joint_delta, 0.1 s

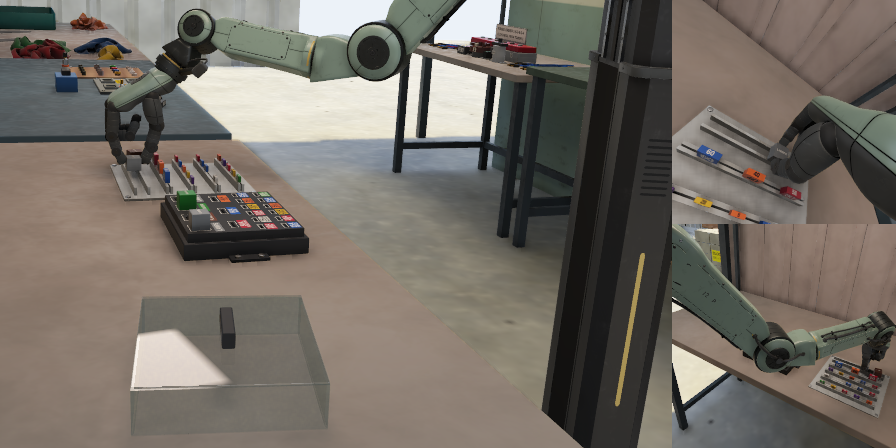R joints 17 33 65 21 -65 -35, 766 -119 897, 2 1 -100, 97 26 2, 12, tips 19 33 149, 21 76 151, 8 53 89, -13 48 80. Torso joints 726. Base. Camera 414 1462 1269, -2 -96 -29, -100 1 6

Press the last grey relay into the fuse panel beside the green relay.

R500499500500500500488t501513497i502488496m500500496r500500496 B500500500
